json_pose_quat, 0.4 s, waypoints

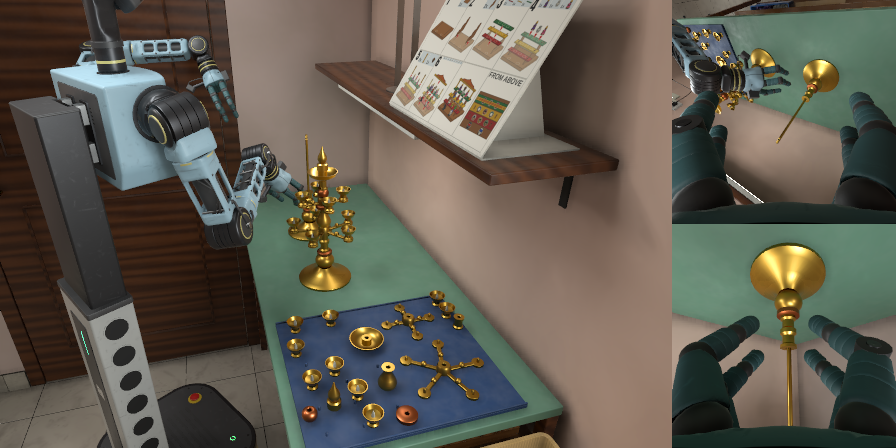R 509 -36 177, 62 13 -77, -20 98 0, 43, tips 19 -29 131, 19 30 131, -19 28 131, -19 -28 131. L 460 201 420, -2 -59 -81, 56 66 -50, 112, tips 19 66 131, 19 -66 131, -19 -66 131, -19 66 131. Base. Camera -369 -1130 782, 63 63 -45, 71 -71 -1
{"right": {"position": [0.509, -0.036, 0.177], "rotation": [0.334, -0.095, 0.937, 0.034], "gripper": 0.043, "thumb": [0.019, -0.029, 0.131], "index": [0.019, 0.030, 0.131], "middle": [-0.019, 0.028, 0.131], "ring": [-0.019, -0.028, 0.131]}, "left": {"position": [0.460, 0.201, 0.420], "rotation": [0.084, 0.280, 0.908, -0.300], "gripper": 0.112, "thumb": [0.019, 0.066, 0.131], "index": [0.019, -0.066, 0.131], "middle": [-0.019, -0.066, 0.131], "ring": [-0.019, 0.066, 0.131]}, "base": [0.000, 0.000, 0.000]}

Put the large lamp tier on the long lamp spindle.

{"right": {"position": [0.365, -0.093, 0.124], "rotation": [0.177, 0.010, 0.984, -0.003], "gripper": 0.042, "thumb": [0.018, -0.029, 0.131]}, "left": {"rotation": [0.084, 0.280, 0.908, -0.299]}}
